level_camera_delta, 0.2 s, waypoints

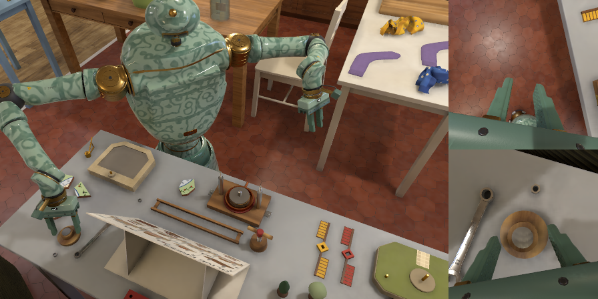R -533 972 540, 3 94 -33, -100 0 -9, 66. L 323 806 860, 22 94 -27, -79 0 -62, 30. Base. Camera 1008, -1 73 68, 100 1 0

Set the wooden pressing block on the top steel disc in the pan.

R500505498500500500500 L500500500 B500500500
